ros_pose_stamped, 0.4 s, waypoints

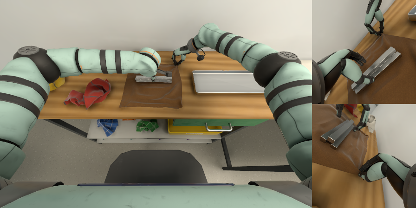R 637 -119 867, 1 3 -100, 32 95 3, 0, tips 13 36 103, 17 47 106, 3 44 104. L 531 11 896, 3 0 -100, -100 4 -3, 46, tips 12 -10 104, 18 -69 106, 3 -69 105. Base. Head 0 55. Camera 127 -1 1355, 47 0 -88, 0 -100 0
right_pose: {position: {x: 0.6366, y: -0.1186, z: 0.8668}, orientation: {x: 0.165, y: 0.986, z: 0.013, w: 0.003}}
right_gripper: {position: 0.0000}
right_thumb: {thumb_x: 0.0126, thumb_y: 0.0362, thumb_z: 0.1028}
right_index: {index_x: 0.0171, index_y: 0.0466, index_z: 0.1055}
right_middle: {middle_x: 0.0034, middle_y: 0.0445, middle_z: 0.1040}
left_pose: {position: {x: 0.5312, y: 0.0109, z: 0.8956}, orientation: {x: -0.691, y: 0.722, z: -0.010, w: 0.010}}
left_gripper: {position: 0.0464}
left_thumb: {thumb_x: 0.0125, thumb_y: -0.0102, thumb_z: 0.1044}
left_index: {index_x: 0.0177, index_y: -0.0694, index_z: 0.1056}
left_middle: {middle_x: 0.0035, middle_y: -0.0689, middle_z: 0.1050}
base: {forward: 0.0000, left: 0.0000, turn_left: 0.000}
head: {pan: -0.002, tilt: 0.960}

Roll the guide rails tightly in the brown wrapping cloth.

right_pose: {position: {x: 0.6367, y: -0.1186, z: 0.8667}, orientation: {x: 0.165, y: 0.986, z: 0.013, w: 0.003}}
right_thumb: {thumb_x: 0.0144, thumb_y: 0.0476, thumb_z: 0.0978}
right_index: {index_x: 0.0172, index_y: 0.0363, index_z: 0.1011}
right_middle: {middle_x: 0.0039, middle_y: 0.0421, middle_z: 0.1030}
left_pose: {position: {x: 0.5487, y: 0.0326, z: 0.9038}, orientation: {x: -0.631, y: 0.776, z: -0.009, w: 0.009}}
left_gripper: {position: 0.0425}
left_thumb: {thumb_x: 0.0125, thumb_y: -0.0122, thumb_z: 0.1046}
left_index: {index_x: 0.0177, index_y: -0.0679, index_z: 0.1055}
left_middle: {middle_x: 0.0035, middle_y: -0.0682, middle_z: 0.1052}
base: {forward: 0.0000, left: 0.0002, turn_left: 0.000}
head: {pan: -0.004, tilt: 0.960}
